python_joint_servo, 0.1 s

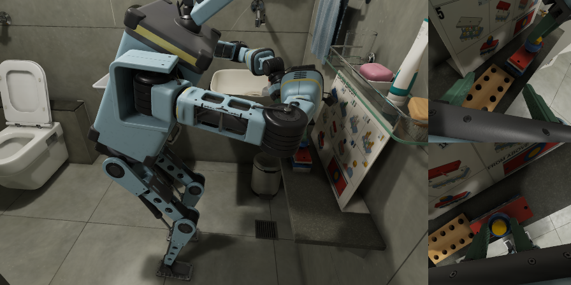R joints 113 22 -84 100 73 -95 92, 525 -70 118, 20 -5 -98, -27 -96 0, 36. L joints 91 54 -71 122 67 -46 9, 510 104 121, 40 -65 -65, -85 -53 0, 84. Torso joints 380. Base. Camera 282 -855 603, -8 82 -57, 100 10 1
right.servo_j([1.970, 0.391, -1.466, 1.749, 1.276, -1.657, 1.600])
right.gripper.move(0.036)
left.servo_j([1.597, 0.937, -1.247, 2.123, 1.176, -0.794, 0.163])
left.gripper.move(0.084)
torso.move(0.380)
base.move(0.000, 0.000, 0.000)

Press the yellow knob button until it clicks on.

right.servo_j([1.973, 0.393, -1.487, 1.760, 1.276, -1.641, 1.615])
